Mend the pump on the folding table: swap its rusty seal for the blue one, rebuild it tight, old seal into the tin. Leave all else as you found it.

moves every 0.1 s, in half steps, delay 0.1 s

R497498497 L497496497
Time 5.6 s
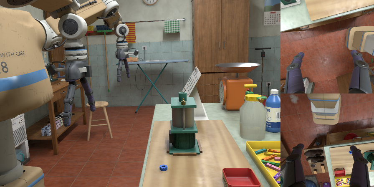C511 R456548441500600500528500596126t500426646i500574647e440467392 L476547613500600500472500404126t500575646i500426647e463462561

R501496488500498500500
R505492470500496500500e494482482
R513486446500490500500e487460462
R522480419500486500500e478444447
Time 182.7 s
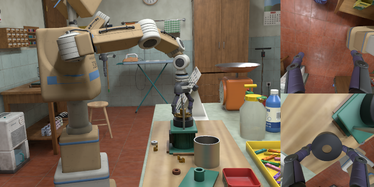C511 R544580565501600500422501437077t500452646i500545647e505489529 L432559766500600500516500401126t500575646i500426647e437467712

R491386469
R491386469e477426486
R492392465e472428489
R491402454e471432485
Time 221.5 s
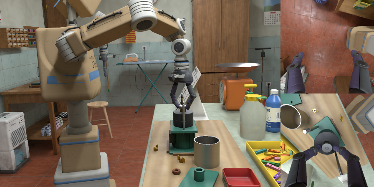C511 R539568530500600499414500550029t500476646i500522646e501478497 L432559767500600500516500401126t500575646i500426647e437467712

R499498498502382500500t500499500
R497498497500382500500t500499500e501502502
R497498497500382500500
R499498498500382500500e502506500
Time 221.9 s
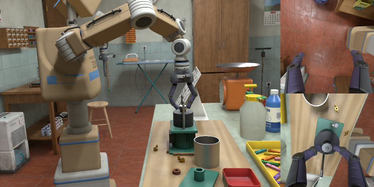C511 R539568530500600500405500470032t500475646i500524646e500477497 L432559766500600500516500401126t500575646i500426647e437467712

R499496498500384498500t500505500i500496500
R497498497500384500500e502506500
R497498497500430500500t500505500i500496500
R499498498500522500500t500501500i500498500
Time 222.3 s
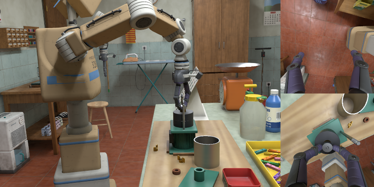C511 R539568530500600500448500415025t500479646i500521646e500478496 L432559766500600500516500401126t500575646i500426647e437467712

R499498498500588500500t500507497i500490497
R497498497500616500500t500513495i500481493e505514497
R497498497500616500500t500515494i500477491
R497498497500616500500t500515494i500479491
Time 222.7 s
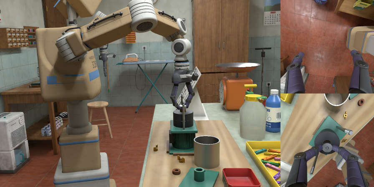C511 R540568530500600500405500470022t500480646i500519646e501480495 L432559766500600500516500401126t500575646i500426647e437467712

R499498498500614500500t500517494i500478491e503510503
R499498498500618498500e501496506
R497498497500618498500
R497498497500616500500e502498509
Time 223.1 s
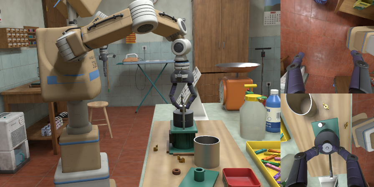C511 R540568530501600500413501549021t500481646i500519646e501481495 L432559767500600500516500401126t500575646i500426647e437467712

R497498497500616502500t500508497i500489496
R497498497500616500500t500501500i500500501e502498509
Rt500498500i500502500
R497498497500478500500t500496500i500504500
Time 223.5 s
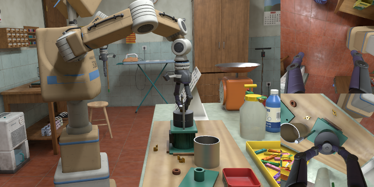C511 R540568530500600499466501594025t500479646i500520647e501481495 L432559767500600500516500401126t500575646i500426647e437467712

R497498497500412500500
R498498500502386500500
R498498500502382500500
R499498498500382500500i500501500
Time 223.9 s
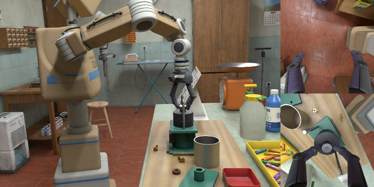C511 R540568530500600500413500550031t500476646i500523646e501478496 L432559766500600500516500401126t500575646i500426647e437467712

R497496497500384500500t500499500i500501500
R497496497500384500500e501500504
R499498498500382500500
R499500496500384500500i500501500e501504502
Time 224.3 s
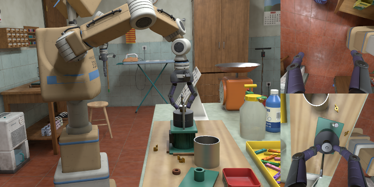C511 R539568530500600500405500470032t500475646i500524646e500477497 L432559766500600500516500401126t500575646i500426647e437467712

R499498498500384500500t500505500i500496500
R497498497500382500500e502504500
R499496498500430500500t500505500i500496500
R499498498502518500500t500502499i500497499
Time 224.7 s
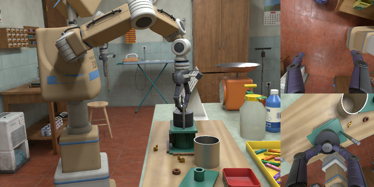C511 R540568530500600500447500416025t500479646i500521646e501477497 L432559767500600500516500401126t500575646i500426647e437467712

R499500498500590498500t500508497i500489496
R497500497500616498500t500514495i500480493e504512499
R497498497500616500500t500516494i500477491
R497496497500616500500t500516494
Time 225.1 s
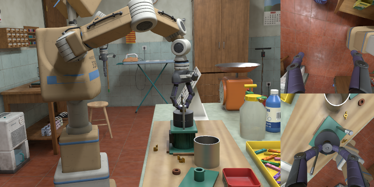C511 R540568530500600500405500469022t500480646i500519646e501480495 L432559766500600500516500401126t500575646i500426647e437467712

R497498497500616500500i500478491e505512503
R497498497500618500500t500511496i500485495e502502507
R497498495500614500500t500513495i500483494
R497498497500614500500e502498509
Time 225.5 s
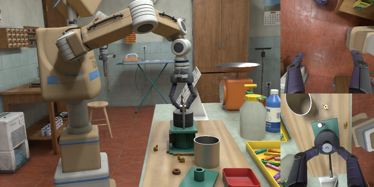C511 R540568530500600500412501548022t500480646i500519646e501481495 L432559766500600500516500401126t500575646i500426647e437467712

R496498499500618500500t500507498i500491497
R498498500500618500500t500501500i500499500e502502507
R500498500500596498500t500498500i500502500e501498506
R499498498500548500500t500497500i500504500
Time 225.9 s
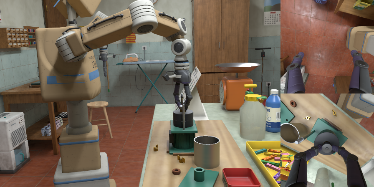C511 R540568530500600499472501596025t500478646i500520646e501481496 L432559766500600500516500401126t500575646i500426647e437467712

hold
hold
Rt500499500
R499498498500476500500t500499500i500501500
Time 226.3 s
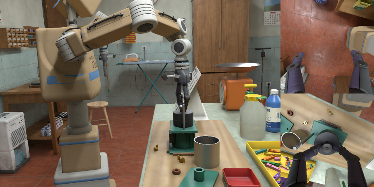C511 R539568530500600499477501597030t500476646i500523646e501481496 L432559766500600500516500401126t500575646i500426647e437467712

R499498498500432500500t500499500
R498498500502398500500i500501501
R498498500502384500500e496480509
R497498497500384498500i500501500e497486505
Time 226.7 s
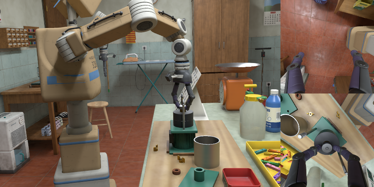C511 R540568530500600500419500558032t500475646i500524647e501478497 L432559767500600500516500401126t500575646i500426647e437467712

R497496497500382498500
R499498498500384500500e501504502
R499498498500384500500
R499498498500386500500e503506503
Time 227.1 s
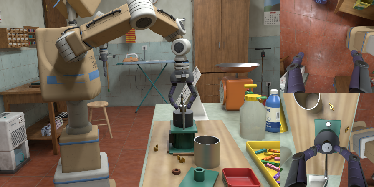C511 R540568530500600500401500490032t500475646i500524646e500477497 L432559766500600500516500401126t500575646i500426647e437467712

R497498497500384500500
R497498497500382500500t500505500i500496500e501500504
R499498498500382500500e501502504
R499498498500434500500t500504500i500496500
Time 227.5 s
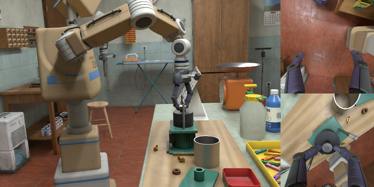C511 R540568530500600500440500420026t500479646i500522646e500477497 L432559766500600500516500401126t500575646i500426647e437467712

R497498497500522500500t500502499
R497498497500588500500t500508497i500489496
R499498498500612500500t500514495i500481493
R499498496500616500500t500517494i500478491e504512499
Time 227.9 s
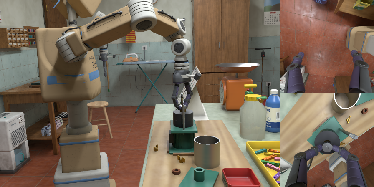C511 R540568530500600500414500450022t500481646i500519646e501480496 L432559767500600500516500401126t500575646i500426647e437467712

R497498497500616498500
R496498499500616500500t500517493i500478491e503508503
R498498493500620500500e502500507
R498498493500620500500t500516494i500479492
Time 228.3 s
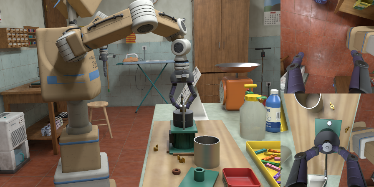C511 R540568531500600500405500530021t500481646i500519646e501481495 L432559767500600500516500401126t500575646i500426647e437467712

R496498493500616500500e502500507
R494498492500620502500t500508497i500489496
R495498497500618500500t500501500i500499500e502498509
R495500497500592500500t500498500i500502500
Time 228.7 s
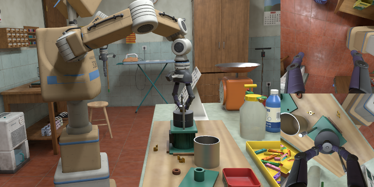C511 R540568530500600500458500591023t500480646i500519646e501481495 L432559766500600500516500401126t500575646i500426647e437467712

R498498500500546500500t500497500i500504500
hold
R499498498500502500500
Ri500500499
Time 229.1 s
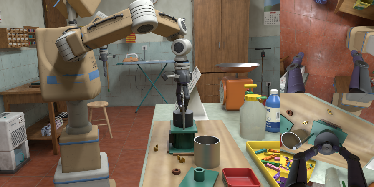C511 R540568530500600499478500597029t500477646i500523646e502481495 L432559767500600500516500401126t500575646i500426647e437467712

Rt500499500i500499500
R498488500t500498500i500501501
R498472500
R499450498e489464510
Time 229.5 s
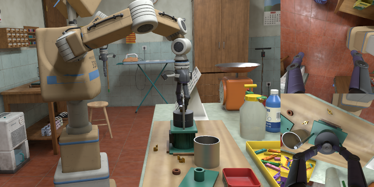C511 R540564530500600500477500597032t500475646i500524647e501480495 L432559766500600500516500401126t500575646i500426647e437467712

R497430497i500501500e482446514
R501422488500496500500t500489500i500512500e480448514
R508432469500490500500t500477500i500524500e482460508
R519456441500482500500t500468500i500532500e484472498
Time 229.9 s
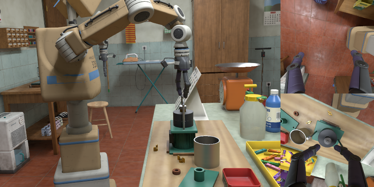C511 R540552528500600500474500597054t500464647i500534647e497470496 L431559767500600500516500401126t500575646i500426647e437467712

R529484415500474500500
R535504399500468500500i500514499
R536510396500466500500
R534524403498468500500
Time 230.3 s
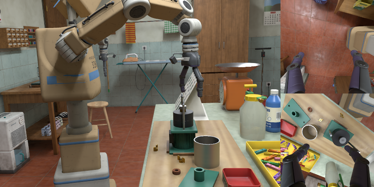C511 R548551509500600500455500589101t500441646i500558647e496470492 L432559766500600500516500401126t500575646i500426647e437467712

R527548422498474500500
R519576439498480500500e524562487
R513592456499486498500e525578481
R509600463500490498500e522582485
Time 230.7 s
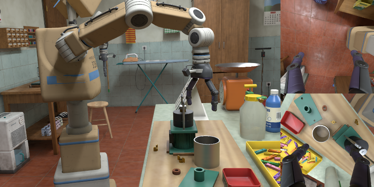C511 R553565496499600500442500581102t500441646i500559646e499481489 L432559767500600500516500401126t500575646i500426647e437467712

R510596469500490498500e519578497
R506580475500492498500e515566499
R502556482499494498500e509548506
R501530488e505528505
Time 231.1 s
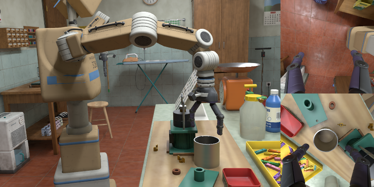C511 R554581491500600500437500578102t500441646i500559646e502494488 L432559766500600500516500401126t500575646i500426647e437467712

R499514494
hold
hold
hold
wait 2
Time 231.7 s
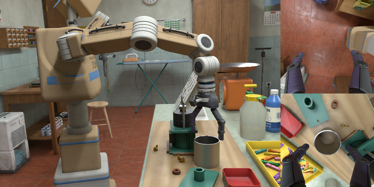C511 R555583490500600499437501577102t500441646i500559646e502495488 L432559766500600500516500401126t500575646i500426647e437467712

R496498499
hold
R494498499
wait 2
R496508499
R496520499
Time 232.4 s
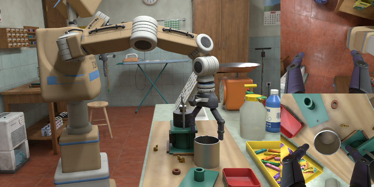C511 R555583490501600499437501578102t500441646i500559646e502496488 L432559766500600500516500401126t500575646i500426647e437467712

R496528499
R499530498t500506500i500495500
R499528498
R497520497i500495500
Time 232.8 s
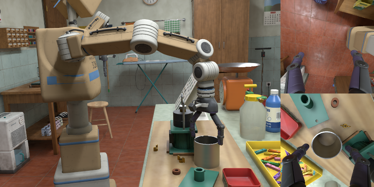C511 R554590490500600500437500578096t500444646i500557646e503500489 L432559766500600500516500401126t500575646i500426647e437467712

R496510499i500494500
R496502499i500494500
Rt500497500i500494500
Rt500499500i500499500
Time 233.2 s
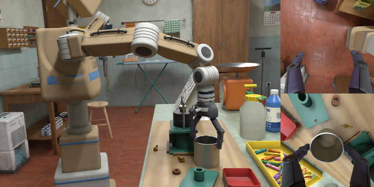C511 R554592491500600499437501578089t500445646i500550646e503500489 L432559766500600500516500401126t500575646i500426647e437467712

Rt500505500i500491500
R499496498t500512500i500484500
R499492498t500515500i500478499
R497476497
R496458501t500517500i500477498
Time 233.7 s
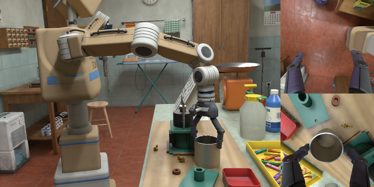C511 R554590490500600499437501578084t500446646i500547647e503499488 L432559766500600500516500401126t500575646i500426647e437467712

R494432509
R490410516
R486396523
R485392529
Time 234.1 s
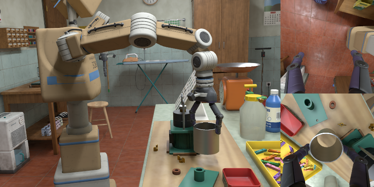C511 R553574493501600499437501578084t500447646i500547647e500489487 L432559766500600500516500401126t500575646i500426647e437467712

R484388533e494434525
R484390533e491426535
R484390533501500502500e486422542
R484388533e482424549
